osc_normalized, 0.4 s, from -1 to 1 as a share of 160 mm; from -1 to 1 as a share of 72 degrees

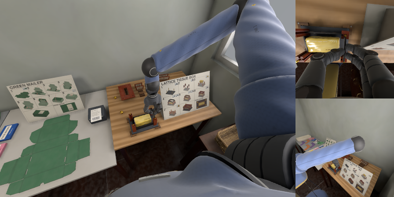R 544 -214 945, 2 -6 -100, -2 -100 6, 0, tips 0 -12 175, 15 10 177, -15 10 177. Base. Head -19 48. Camera 131 -32 1588, 63 -22 -75, -33 -94 0

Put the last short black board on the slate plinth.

[0.005, -0.002, -0.010, -0.001, 0.017, 0.006, 1.00, 0.000, 0.000, 0.000, 0.000, 0.000, 0.000, 0.000, 0.000, 0.000, 0.000, 0.000, 0.000, 0.000, 0.000]
